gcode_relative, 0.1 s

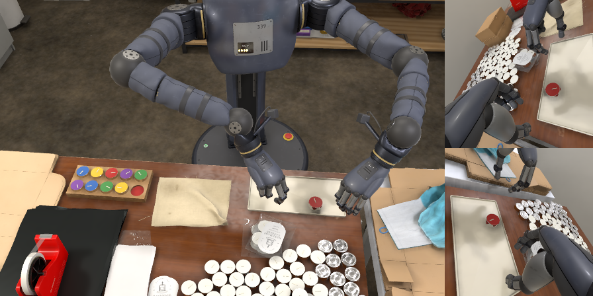R 591 -21 66, -2 2 -100, 83 55 -1, 48, tips 14 15 125, 23 78 125, 6 79 125, -10 41 65, -22 39 59. L 662 172 90, 0 0 -100, -47 88 0, 36, tips 15 -21 125, 21 -72 125, 4 -72 125, -12 -73 122, -28 -75 109. Base. Camera 1263 -165 1032, -66 2 -76, 10 99 -5

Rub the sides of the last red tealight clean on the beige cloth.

T1 G91 G1 X5.4 Y23.6 Z-0.9
T2 G91 G1 X1.9 Y17.7 Z1.4 A0.0 B0.0 C0.0 S36.1
